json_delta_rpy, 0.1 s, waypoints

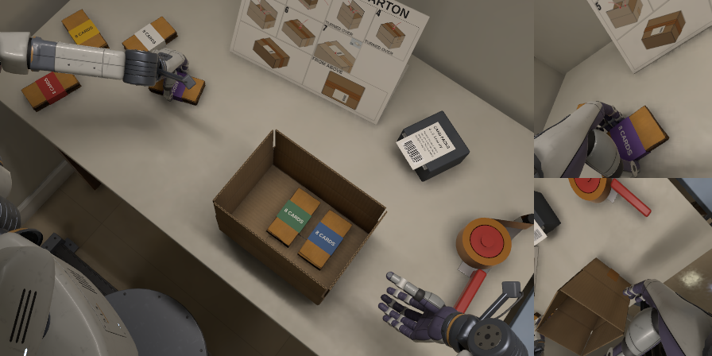R 555 -327 247, -21 96 -21, 5 -20 -98, 96, tips 15 -12 123, 21 105 125, 4 106 126, -13 107 122, -28 104 102. L 557 376 20, -9 -6 -99, -86 -50 11, 63, tips 15 -7 125, 21 -85 126, 4 -86 125, -13 -87 122, -27 -87 110. Base. Camera 273 -303 1317, 22 25 -94, 76 -65 0

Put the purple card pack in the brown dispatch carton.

{"right": {"position": {"x": -0.7, "y": -0.8, "z": -0.6}, "rotation": {"roll": -0.2, "pitch": 0.7, "yaw": -0.5}, "thumb": {"thumb_x": 0.4, "thumb_y": -0.1, "thumb_z": 0.3}, "index": {"index_x": 0.0, "index_y": 1.3, "index_z": -0.2}, "middle": {"middle_x": 0.1, "middle_y": -0.8, "middle_z": -0.4}, "ring": {"ring_x": 0.1, "ring_y": 0.3, "ring_z": 0.0}, "little": {"little_x": 0.0, "little_y": -0.3, "little_z": 0.2}}, "left": {"position": {"x": -0.1, "y": -0.9, "z": 0.7}, "rotation": {"roll": 0.3, "pitch": -0.2, "yaw": -0.8}, "thumb": {"thumb_x": 0.0, "thumb_y": 2.0, "thumb_z": 0.0}, "index": {"index_x": 0.0, "index_y": -1.0, "index_z": 0.0}, "middle": {"middle_x": 1.0, "middle_y": 0.0, "middle_z": 0.0}, "ring": {"ring_x": 0.0, "ring_y": 5.0, "ring_z": 0.0}, "little": {"little_x": 0.0, "little_y": 4.0, "little_z": 0.0}}, "base": {"forward": 0.0, "left": 0.2, "turn_left": 0.0}}
